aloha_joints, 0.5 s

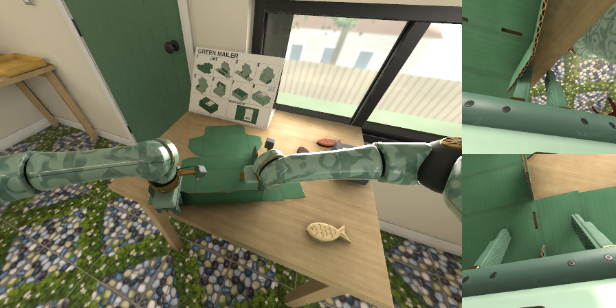R joints 90 28 -105 106 64 -84 113, 552 -91 19, 54 2 -84, 7 -100 1, 99. L joints 84 42 -90 116 104 -102 21, 434 158 30, 1 0 -100, -100 -7 -1, 22. Torso joints 250. Base. Head 0 46. Camera 183 0 506, 70 0 -72, 0 -100 0
[1.469, 0.727, -1.579, 2.025, 1.822, -1.786, 0.370, 0.20, 1.573, 0.490, -1.834, 1.856, 1.109, -1.460, 1.970, 0.90, 0.250, 0.000, 0.000, 0.000, 0.001, 0.798]

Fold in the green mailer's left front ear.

[1.478, 0.671, -1.568, 1.930, 1.837, -1.788, 0.329, 0.41, 1.560, 0.474, -1.847, 1.837, 1.093, -1.472, 1.985, 0.91, 0.249, 0.000, 0.000, 0.000, 0.000, 0.800]
